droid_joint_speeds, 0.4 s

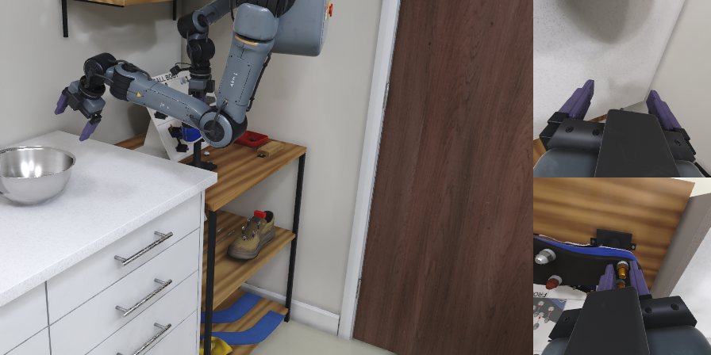R joints 68 61 -99 127 -73 -26 -27, 300 -270 207, 0 0 -100, 1 100 0, 27. L joints 9 -8 -14 98 1 -75 83, 575 61 243, 52 -22 -83, 78 -27 56, 94. Torso joints 611. Base. Camera -171 1634 787, 11 -92 -37, -99 -15 7

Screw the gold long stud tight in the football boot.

[0.10, -0.01, -0.12, 0.01, 0.05, 0.01, -2.17, 0.71, 0.00, 0.00, 0.00, 0.00, 0.00, 0.00, 0.00, 0.00, -0.001, 0.000, 0.000, 0.000]
